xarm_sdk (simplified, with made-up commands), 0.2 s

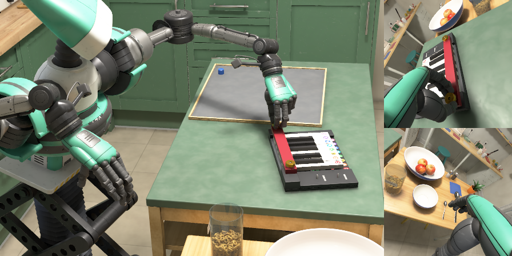R 402 -332 218, 1 0 -100, 100 1 1, 96, tips 15 -12 123, 21 106 124, 4 106 125, -13 107 122, -28 104 102. L 515 361 64, 1 1 -100, -71 70 0, 16, tips 17 -32 124, 23 -63 125, 6 -64 126, -10 -42 56, -22 -42 51. Base. Camera 1086 -1215 915, -42 78 -46, 89 45 -4
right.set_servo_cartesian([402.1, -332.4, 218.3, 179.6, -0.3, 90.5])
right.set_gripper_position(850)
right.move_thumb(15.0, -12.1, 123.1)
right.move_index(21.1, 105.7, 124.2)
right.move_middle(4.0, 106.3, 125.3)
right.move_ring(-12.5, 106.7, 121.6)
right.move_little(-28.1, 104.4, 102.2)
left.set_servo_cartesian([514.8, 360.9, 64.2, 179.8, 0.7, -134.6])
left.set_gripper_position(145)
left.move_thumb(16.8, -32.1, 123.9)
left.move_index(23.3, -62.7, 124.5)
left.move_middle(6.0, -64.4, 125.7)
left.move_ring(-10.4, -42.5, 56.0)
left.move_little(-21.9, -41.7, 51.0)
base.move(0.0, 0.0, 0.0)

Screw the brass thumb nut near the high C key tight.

right.set_servo_cartesian([402.6, -331.9, 218.2, 179.7, -0.2, 90.5])
right.move_thumb(14.9, -12.0, 123.1)
left.set_servo_cartesian([516.1, 362.4, 63.9, 179.8, 0.2, -157.1])
left.set_gripper_position(15)
left.move_thumb(13.8, -51.8, 116.0)
left.move_index(22.7, -54.7, 122.5)
left.move_middle(5.9, -51.1, 119.7)
left.move_ring(-10.7, -42.6, 55.8)
left.move_little(-21.5, -41.7, 51.0)
base.move(0.1, 0.1, 0.0)
